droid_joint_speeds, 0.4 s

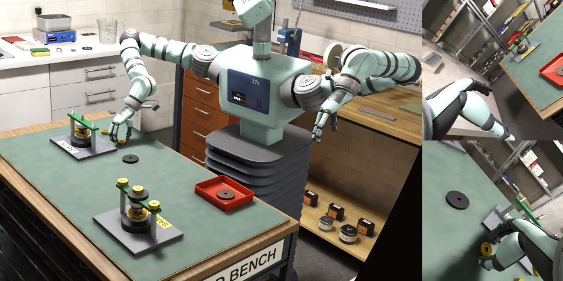R joints 80 87 -86 132 66 -74 109, 453 -273 34, 0 0 -100, 99 -13 0, 34, tips 13 16 105, 20 62 105, 5 63 106. L joints 71 126 -49 111 134 -74 33, 397 460 281, 0 0 -100, -100 0 0, 81, tips 13 10 103, 18 -89 104, 3 -90 105. Torso joints 240. Camera 1547 996 767, -72 -57 -40, -64 76 7

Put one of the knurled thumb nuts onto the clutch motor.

[-0.04, -0.02, -0.01, -0.01, -0.06, 0.01, 0.02, 0.73, 0.001, 0.020, -0.004, -0.001, -0.012, -0.001, 0.000, -0.011, -0.003, 0.00, 0.00, 0.00, 0.00, 0.00, 0.00, 0.00, 0.00, 0.000, 0.000, 0.000, 0.000, 0.000, 0.000, 0.000, 0.000, 0.000, 0.000]
